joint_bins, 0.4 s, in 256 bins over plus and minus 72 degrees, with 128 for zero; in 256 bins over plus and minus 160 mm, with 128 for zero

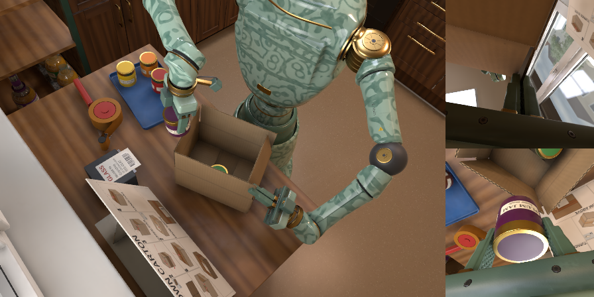R joints 123 12 -105 74 142 -107 122, 559 -63 284, 9 -7 -99, 50 87 -1, 65. L joints 84 45 -123 68 19 102 3, 551 204 183, 21 -88 43, 97 23 0, 2. Torso joints 293. Base. Camera 966 305 1054, -46 -24 -86, -59 80 9

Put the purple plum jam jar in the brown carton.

122 111 123 131 112 142 142 127 128 128 128 128 128 128 128 0 128 128 128 128
